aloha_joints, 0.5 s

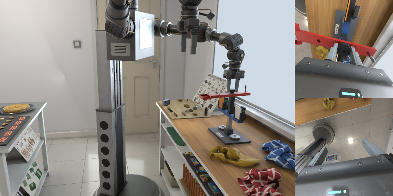R joints -28 138 27 110 -64 34 113, 460 -420 558, 0 0 -100, 48 -88 0, 110. L joints 88 -9 -117 33 -73 21 74, 652 73 297, 0 0 -100, 88 48 0, 38. Torso joints 930. Base. Camera 630 -1441 629, -31 92 -26, 95 32 0
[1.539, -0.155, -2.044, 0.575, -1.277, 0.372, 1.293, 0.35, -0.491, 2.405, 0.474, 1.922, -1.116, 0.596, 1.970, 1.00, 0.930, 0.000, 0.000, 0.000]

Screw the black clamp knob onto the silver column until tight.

[1.616, -0.144, -2.271, 0.754, -1.078, 0.527, 0.508, 0.29, -0.492, 2.403, 0.474, 1.924, -1.115, 0.593, 1.971, 1.00, 0.931, 0.000, 0.000, 0.000]
